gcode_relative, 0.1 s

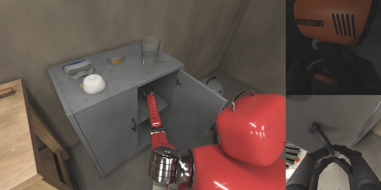R 560 -74 64, -10 69 -72, 100 7 -7, 0, tips 19 -4 146, 18 5 145, -18 4 145, -18 -6 145. L 705 578 133, 4 97 -25, 100 -2 6, 39, tips 19 24 145, 18 -31 145, -18 -29 147, -18 24 146. Camera -76 299 915, 71 10 -70, 16 -99 2

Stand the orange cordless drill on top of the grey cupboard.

T2 G91 G1 X0.2 Y-2.7 Z0.3 A0.0 B0.0 C0.0 S23.9
